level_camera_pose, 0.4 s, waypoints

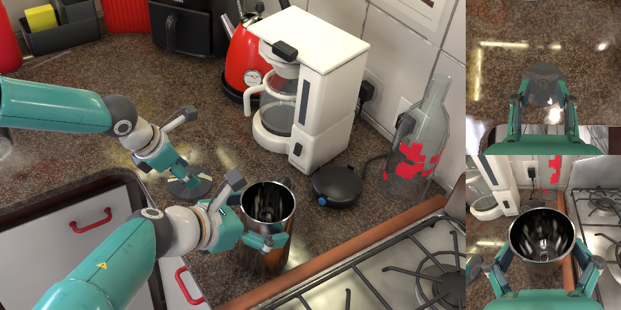R 55 665 516, 73 47 49, 56 0 -83, 96. L -94 746 692, 44 87 24, 49 0 -87, 48. Camera 783, 0 71 71, 100 0 0
R514666379573547549556500417096 L477686423544587524549500413048

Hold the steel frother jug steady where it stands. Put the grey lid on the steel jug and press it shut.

R516668381573547550556500417096 L477688423544587524549500413048
